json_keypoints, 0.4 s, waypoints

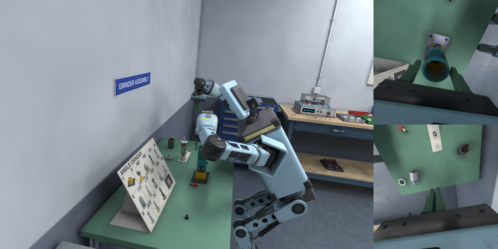R 533 -304 317, 0 1 -100, 100 -1 0, 3. L 415 155 194, 0 1 -100, -100 1 0, 72. Base. Camera 293 1482 755, 17 -94 -30, -98 -19 7
{"right": {"points": [533.3, -304.8, 437.5, 521.5, -303.9, 317.5, 544.8, -304.0, 317.4]}, "left": {"points": [414.7, 153.8, 314.0, 368.8, 155.3, 193.9, 461.2, 154.0, 194.2]}, "base": [0.0, 0.0, 0.000]}

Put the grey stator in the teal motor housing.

{"right": {"points": [598.2, -275.6, 360.6, 584.8, -274.6, 240.6, 611.4, -274.8, 240.6]}, "left": {"points": [437.4, 186.0, 385.2, 391.7, 182.5, 265.1, 483.7, 191.5, 265.4]}, "base": [-0.2, -0.1, 0.000]}
